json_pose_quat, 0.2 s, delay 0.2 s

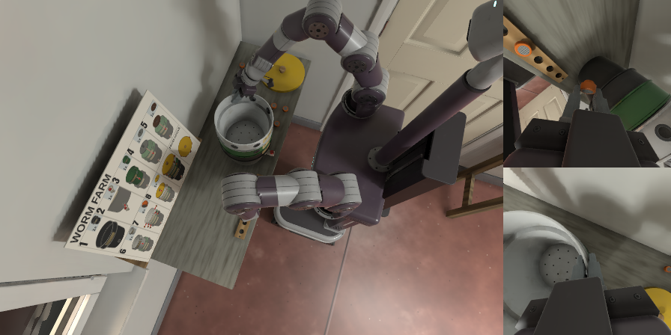R 517 -95 282, 41 28 -87, 58 -81 1, 10. L 372 183 164, 30 -58 -76, 66 -45 60, 26. Base. Camera 225 455 1310, 12 -28 -95, -94 -35 -2
{"right": {"position": [0.517, -0.095, 0.282], "rotation": [0.074, -0.920, -0.296, -0.246], "gripper": 0.010}, "left": {"position": [0.372, 0.183, 0.164], "rotation": [0.347, 0.851, 0.394, 0.014], "gripper": 0.026}, "base": [0.000, 0.000, 0.000]}

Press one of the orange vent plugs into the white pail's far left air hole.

{"right": {"position": [0.516, -0.095, 0.282], "rotation": [0.077, -0.920, -0.295, -0.245], "gripper": 0.000}, "left": {"position": [0.388, 0.178, 0.206], "rotation": [0.352, 0.926, 0.110, 0.078], "gripper": 0.000}}
